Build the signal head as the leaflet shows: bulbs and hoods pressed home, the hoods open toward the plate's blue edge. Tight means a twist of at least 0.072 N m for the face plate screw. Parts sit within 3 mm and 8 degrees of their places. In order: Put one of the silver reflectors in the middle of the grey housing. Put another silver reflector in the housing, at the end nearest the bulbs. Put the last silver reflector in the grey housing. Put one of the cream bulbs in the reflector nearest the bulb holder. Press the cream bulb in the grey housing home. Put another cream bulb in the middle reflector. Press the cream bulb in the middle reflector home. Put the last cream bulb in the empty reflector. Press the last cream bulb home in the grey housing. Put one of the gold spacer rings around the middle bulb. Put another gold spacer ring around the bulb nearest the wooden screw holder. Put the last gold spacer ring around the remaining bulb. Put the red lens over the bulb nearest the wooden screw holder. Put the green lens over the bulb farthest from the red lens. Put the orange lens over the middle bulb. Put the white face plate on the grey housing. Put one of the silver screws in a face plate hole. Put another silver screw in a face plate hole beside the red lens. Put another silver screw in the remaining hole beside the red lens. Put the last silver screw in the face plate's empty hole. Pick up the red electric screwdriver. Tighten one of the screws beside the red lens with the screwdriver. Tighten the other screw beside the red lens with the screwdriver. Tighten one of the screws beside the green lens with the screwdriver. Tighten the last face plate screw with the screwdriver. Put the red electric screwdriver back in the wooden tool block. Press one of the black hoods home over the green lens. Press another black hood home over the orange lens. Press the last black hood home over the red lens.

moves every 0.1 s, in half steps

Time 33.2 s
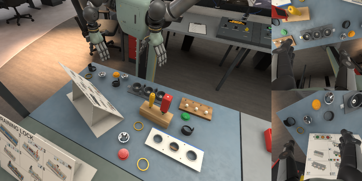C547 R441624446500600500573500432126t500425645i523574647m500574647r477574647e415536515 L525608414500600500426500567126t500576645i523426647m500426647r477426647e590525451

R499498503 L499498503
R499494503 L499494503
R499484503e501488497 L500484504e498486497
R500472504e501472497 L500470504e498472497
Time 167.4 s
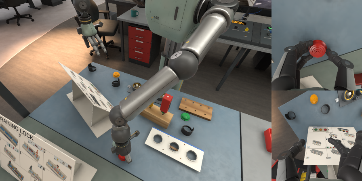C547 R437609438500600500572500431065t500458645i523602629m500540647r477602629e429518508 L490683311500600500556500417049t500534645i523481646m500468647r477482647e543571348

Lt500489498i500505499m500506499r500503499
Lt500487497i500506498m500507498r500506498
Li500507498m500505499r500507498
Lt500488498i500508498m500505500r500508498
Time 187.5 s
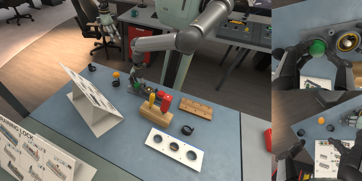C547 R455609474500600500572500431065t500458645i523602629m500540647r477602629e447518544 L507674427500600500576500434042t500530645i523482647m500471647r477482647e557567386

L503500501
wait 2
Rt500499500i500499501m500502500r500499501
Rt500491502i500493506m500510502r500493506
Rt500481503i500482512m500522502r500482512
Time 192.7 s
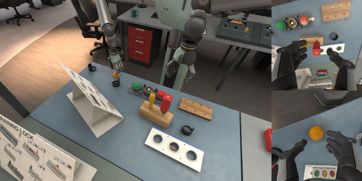C547 R463675468499600500575501434056t500462645i523535647m500536647r477535647e441558523 L555609377500600500576500435056t500538645i523464647m500464647r477464647e626518372

R499546506
R500540504
R501524502
R501506502499500498500
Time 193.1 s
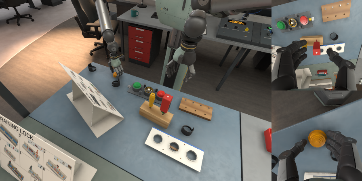C547 R463683469499600500575501434056t500462645i523535647m500536647r477535647e442563522 L555609377500600500576500435056t500538645i523464647m500464647r477464647e626518372

hold
hold
Rt500502500i500498500m500498500r500498500
Rt500505500i500495500m500495500r500495500
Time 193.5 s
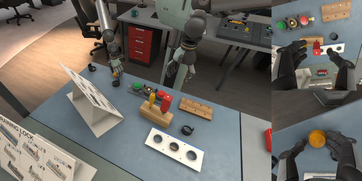C547 R463683469500600500575500434055t500463645i523535647m500535647r477535647e442563523 L555609377500600500576500435056t500538645i523464647m500464647r477464647e626518372

hold
Rt500505500i500495500m500495500r500495500
Rt500505500i500495500m500495500r500495500
Rt500505500i500495500m500495500r500495500
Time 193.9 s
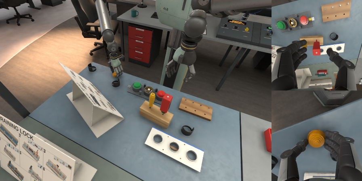C547 R463683469500600500575500434045t500468645i523529647m500530647r477529647e442563523 L555609377500600500576500435056t500538645i523464647m500464647r477464647e626518372

Rt500501500i500495500m500499500r500495500
Ri500495500r500495500
Ri500495500r500495500
Ri500495500r500495500
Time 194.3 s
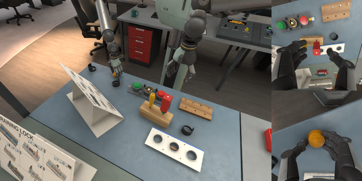C547 R463683469500600500575500434046t500468645i523523647m500531647r477523647e442563523 L555609377500600500576500435056t500538645i523464647m500464647r477464647e626518372

Ri500495500r500495500
Ri500495500r500495500
Ri500499500r500495500
Rr500495500
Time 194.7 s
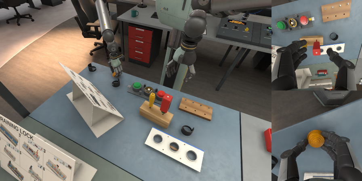C547 R463683469500600500575500434046t500467645i523521647m500530647r477518647e442563523 L555609377500600500576500435056t500538645i523464647m500464647r477464647e626518372

Ri500501500r500495500
Ri500498500r500499500
Rt500507499i500495499m500497500r500498499
Rt500511498i500493498m500495499r500497498
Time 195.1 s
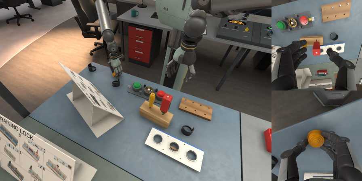C547 R463683469500600500575500434044t500468645i523521647m500530647r477517647e442563523 L555609377500600500576500435056t500538645i523464647m500464647r477464647e626518372

Rt500509498i500495498
Rt500510498i500494498m500495499r500496499
Rr500496499
Rt500509498
hold
R501496502
R503480501
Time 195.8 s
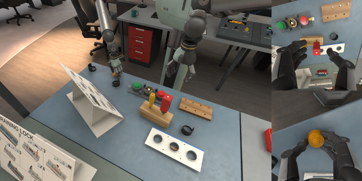C547 R463683469500600500575500434043t500469645i523520647m500529647r477516647e442563523 L555609377500600500576500435056t500538645i523464647m500464647r477464647e626518372

R506462498
R524456485t500510497
R545456467e504478457
R568460450t500511497
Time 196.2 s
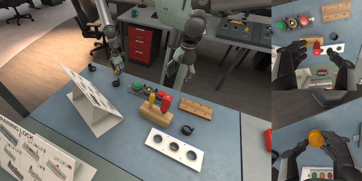C547 R466675466500600499575499434043t500469645i523520647m500529647r477516647e442559519 L555609377500600500576500435056t500538645i523464647m500464647r477464647e626518372

R585464436i500493498m500494498r500495498
R595468430
R599472428e541502393
R599474428t500511497m500494499e548498393
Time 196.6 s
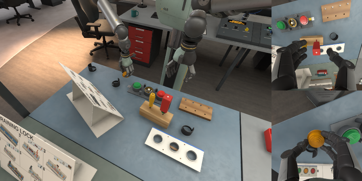C547 R487667449500600500575500434043t500469645i523520647m500529646r477516646e448559499 L555609377500600500576500435056t500538645i523464647m500464647r477464647e626518372

R598476426t500512497e556502398
R597478429e564502403
R597480429i500492498
R594488428500498500500m500493499
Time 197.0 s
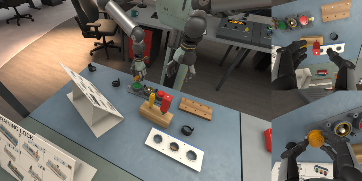C547 R509663432500600500575500434043t500469645i523520647m500529646r477516646e461559477 L555609377500600500576500435056t500538645i523464647m500464647r477464647e626518372

R591496435t500513497
R573510447
R552524462
R527532483
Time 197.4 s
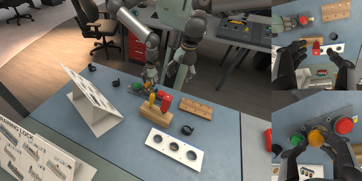C547 R524664420500600500576501435043t500469645i523520647m500529646r477516646e476563464 L555609376500600500576500435056t500538645i523464647m500464647r477464647e626518372

R510532496
R499522503
hold
hold
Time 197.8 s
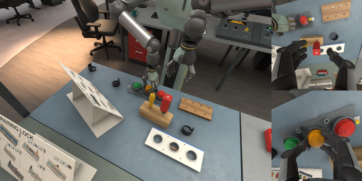C547 R526670418500600500576500435043t500469645i523520647m500529646r477516646e478566463 L555609377500600500576500435056t500538645i523464647m500464647r477464647e626518372

hold
hold
hold
hold
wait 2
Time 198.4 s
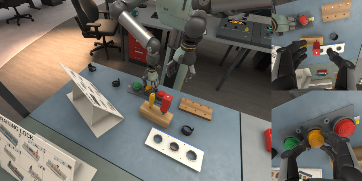C547 R526670418500600500576500435043t500469645i523520647m500529646r477516646e478566463 L555609377500600500576500435056t500538645i523464647m500464647r477464647e626518372

R499502503507502496500
R498506501511502491500
R498508501509500492500
R497510502506500494500
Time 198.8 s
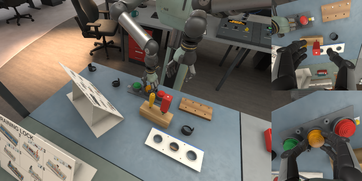C547 R526671418504600505575500434043t500469645i523520647m500529646r477516646e478568463 L555609377500600500576500435056t500538645i523464647m500464647r477464647e626518372

R497506502
R497502499
R496502498
R497502499
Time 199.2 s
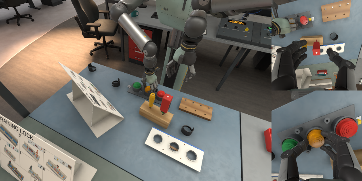C547 R525673418506600507575500434043t500469645i523520647m500529646r477516646e479569463 L555609377500600500576500435056t500538645i523464647m500464647r477464647e626518372

R499502503495500503500e504494495
R502502503491500508500
R502502503491500508500
R502502503492500505500
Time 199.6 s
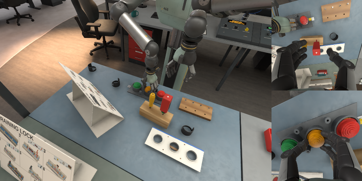C547 R525674418502600503575500434043t500469645i523520647m500529646r477515646e479568463 L555609377500600500576500435056t500538645i523464647m500464647r477464647e626518372

R500500504495500503500
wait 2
Rt500506499i500496499m500497500r500498500
R499502503t500501500i500500501m500499500r500499500
Rt500499500i500501500m500501500r500501500
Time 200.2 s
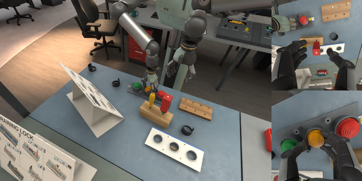C547 R525674418500600500576500434044t500468645i523520647m500529647r477516646e479568463 L555609377500600500576500435056t500538645i523464647m500464647r477464647e626518372

hold
Rt500499500i500502500m500501500r500502500
R499498503i500502500m500502500
R499488503t500495500i500507500m500506500r500506500
R501474502t500491500i500514500m500509500r500515500
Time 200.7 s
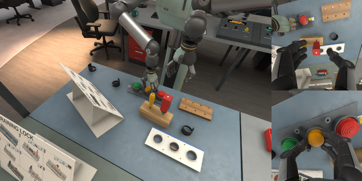C547 R525672418500600500575500434051t500465645i523525647m500533647r477520646e478567463 L555609376500600500576500435056t500538645i523464647m500464647r477464647e626518372

R502456503t500492500i500515500m500507500r500517500
R500442504t500496500i500510500m500503500r500514500
R499444503t500499500i500504500
R500456504t500502500m500498500
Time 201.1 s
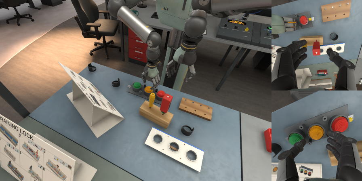C547 R526661418500600500575500434061t500460645i523536647m500538647r477535646e476561463 L555609377500600500576500435056t500538645i523464647m500464647r477464647e626518372

R499474503t500503500
hold
hold
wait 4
R499498506
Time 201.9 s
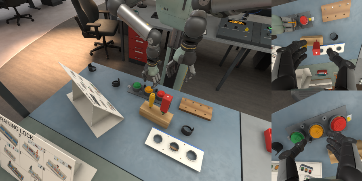C547 R525659418500600500575500434057t500462645i523536647m500536647r477536646e476559463 L555609377500600500576500435056t500538645i523464647m500464647r477464647e626518372

hold
hold
hold
R485488514e490478504 L507510489500512500500t500503500i500497500m500497500r500496500
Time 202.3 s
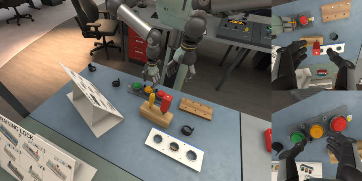C547 R525659418500600500575500434057t500462645i523536647m500536647r477536646e476559464 L555609377500600500576500435056t500538645i523464647m500464647r477464647e626518372

R468476528e475454513 L517522470500528500500t500507500i500493500m500493500r500493500
R448464540e451454536 L524532456500546500500t500510500i500490500m500490500r500490500
R433454552e436458555 L527542445500564500500t500512500i500488500m500488500r500489500
R419444563 L527548438497578499500t500513500i500488500m500488500r500488500
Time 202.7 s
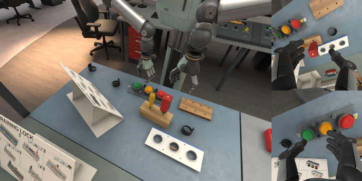C547 R517653425500600500575500434057t500462645i523536647m500536647r477536646e466550472 L559615369500600501556501417070t500544645i523456647m500457647r477456647e630523371

R413438567e436438578 L525550435497586499500t500513500i500488500m500488500r500488500
R414440569e445426585 L522552434498588501500t500513500i500488500m500488500r500488500e499530491
R411438568e449436594 L519556429498590501500t500513500i500488500m500488500r500488500e495538489
R414438569e452454604 L512564421498584501500t500514500i500489500m500488500r500488500e480548484
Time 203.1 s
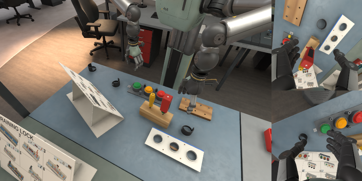C547 R496638441500600499575499434057t500462645i523536647m500536647r477536646e452535492 L565629351500600501486501401102t500560645i523440647m500440647r477440647e631529369

R413438567501498502500e460460608 L499568416498572501500t500512500i500489500m500489500r500489500e464552480
R409438570e473456610 L484574418498544501500i500490499m500490499r500490499e444556479
R411438568e486446608 L471574421t500508500e428558480
R411438568e491456610 L464580425m500497500
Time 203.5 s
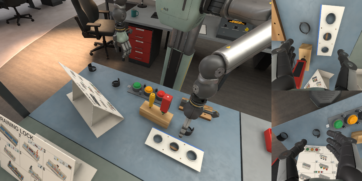C547 R476624456500600499576500435057t500462645i523536647m500536647r477536646e446525517 L562645332500600501453501412126t500572645i523428647m500427646r477428646e620541365

R414440569e495476605 L463584434
R422444564e504474592 L468582449i500499500r500499500e415566500
R433450555e512470571 L477576467e434570504
R449462539e509482548 L489562486
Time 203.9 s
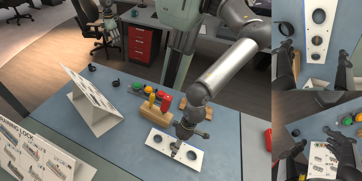C547 R459612470500600499576499435057t500462645i523536647m500536647r477536646e446519540 L556664320501600501453501412126t500576645i523426646m500426647r477426646e603555365

R468476525 L496542498
R484486515 L501522502
hold
L499498503
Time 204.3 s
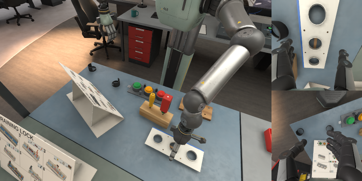C547 R454609473500600500576500435057t500462645i523536647m500536647r477536646e447518544 L556670319500600500453500412126t500576645i523426646m500426647r477426646e601559366

hold
hold
hold
L502498503
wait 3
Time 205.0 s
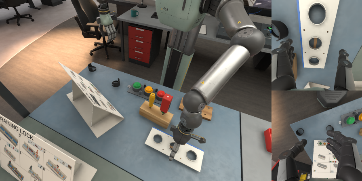C547 R454609473500600500576500435057t500462645i523536647m500536647r477536646e447518544 L556670319500600500453500412126t500576645i523426646m500426647r477426646e601559366

hold
L503512505
L505528508
L505542508
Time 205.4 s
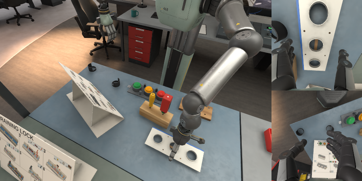C547 R454609473500600500576500435057t500462645i523536647m500536647r477536646e447518544 L556674320500600500453500412126t500576645i523426646m500426647r477426646e600561366

L502548506
L500542504
L502530503
L502516503500500500500
